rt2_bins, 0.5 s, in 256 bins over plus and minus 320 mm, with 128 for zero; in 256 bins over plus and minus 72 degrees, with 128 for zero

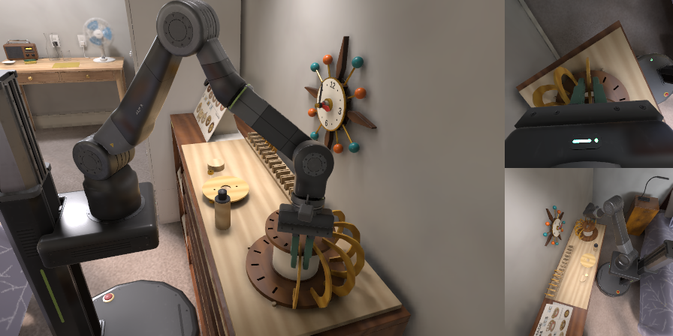R 461 -426 146, -13 -26 -96, -90 44 1, 15. Base. Camera 196 -855 655, 28 82 -49, 95 -31 4

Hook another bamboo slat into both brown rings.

0 128 128 135 128 128 128 210 128 128 128
